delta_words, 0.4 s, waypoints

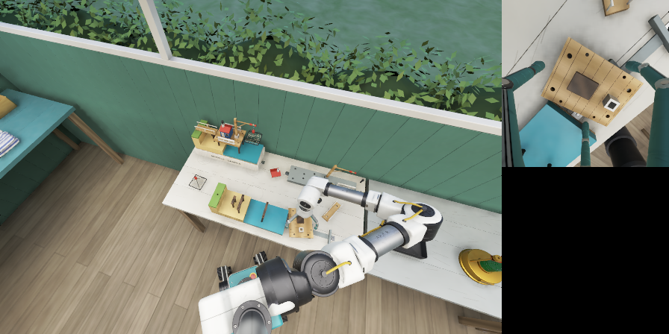R 264 1075 302, 9 100 -3, -6 -3 -100, 158, tips 0 -86 199, 74 43 199, -73 43 200. Base. Camera 1104, 0 86 51, 100 1 0

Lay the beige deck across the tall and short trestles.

R right 2 down 11 near 1 cw 1t500500500i500500500m500500500 B500500500
